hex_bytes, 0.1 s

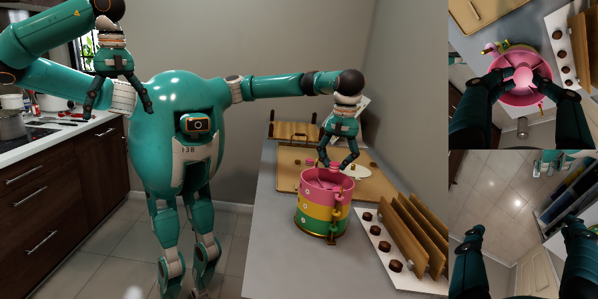R -256 163 672, 0 100 0, 83 0 55, 126, tips 0 -75 146, 12 74 147, -12 74 147. L 338 324 747, 0 100 -1, 80 0 -60, 25, tips 0 22 145, 12 -21 146, -12 -18 146. Base. Camera 519, 1 36 93, 100 -3 0

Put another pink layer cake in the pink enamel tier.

8008008008008008000008008008008008008008008008008067FD89F8018037F1EBB800800800800800800800800800800800800
